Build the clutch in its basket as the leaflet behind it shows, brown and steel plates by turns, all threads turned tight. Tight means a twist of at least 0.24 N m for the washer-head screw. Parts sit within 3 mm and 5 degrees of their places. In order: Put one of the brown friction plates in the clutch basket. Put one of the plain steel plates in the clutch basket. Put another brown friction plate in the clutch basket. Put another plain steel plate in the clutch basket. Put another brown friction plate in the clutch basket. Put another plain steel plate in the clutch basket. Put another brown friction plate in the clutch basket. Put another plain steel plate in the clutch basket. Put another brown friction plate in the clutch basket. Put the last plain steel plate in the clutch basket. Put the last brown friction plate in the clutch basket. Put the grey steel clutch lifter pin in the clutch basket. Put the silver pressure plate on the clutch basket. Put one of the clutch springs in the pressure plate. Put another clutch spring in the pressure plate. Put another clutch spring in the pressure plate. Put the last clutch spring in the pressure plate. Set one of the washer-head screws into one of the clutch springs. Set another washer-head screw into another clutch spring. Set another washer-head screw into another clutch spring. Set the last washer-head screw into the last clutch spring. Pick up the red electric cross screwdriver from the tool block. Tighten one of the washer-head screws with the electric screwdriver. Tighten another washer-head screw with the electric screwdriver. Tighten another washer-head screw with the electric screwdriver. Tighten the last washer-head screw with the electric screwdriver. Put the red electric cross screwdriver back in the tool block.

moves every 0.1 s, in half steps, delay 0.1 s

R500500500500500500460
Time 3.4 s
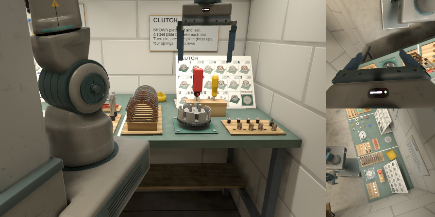C518 R526521398500600500404500527110e451436359

R488508518500510500460
R469524544500524500460
R455532562500534500460
R452534567500538500460
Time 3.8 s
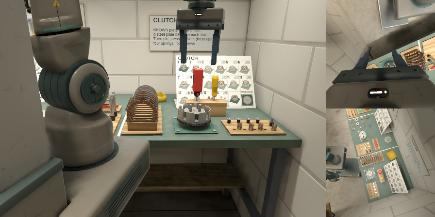C518 R520525405500600500409500542039e451436360

R454534567500538500480
R454536567500538500500
R454536567502538499500
R454534565502538499500
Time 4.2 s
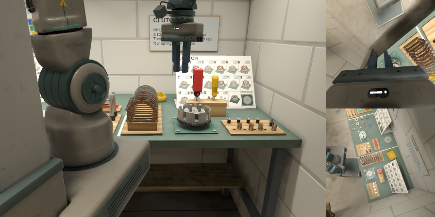C518 R510533420500600500424500566019e453436365

R454534565502538501500
R454534567501536502500
R454534567500536500500
R452534567502538499500
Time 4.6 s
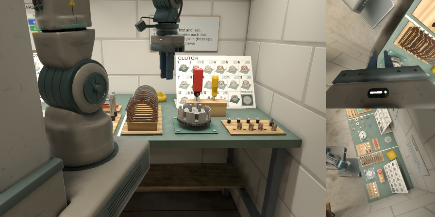C518 R500540434500600499445500584019e456435373

R452534565502538499500
R454534565500538500500
R454534567500538500500
R454534567502538501500
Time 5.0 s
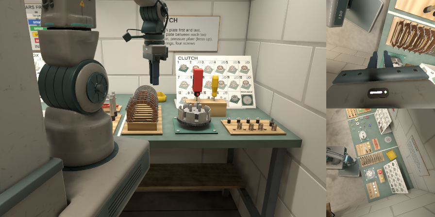C518 R490548448500600499471501596019e459436384

R454534565502538501500
R454534565502538499500
R466526549502528499500
R484510523
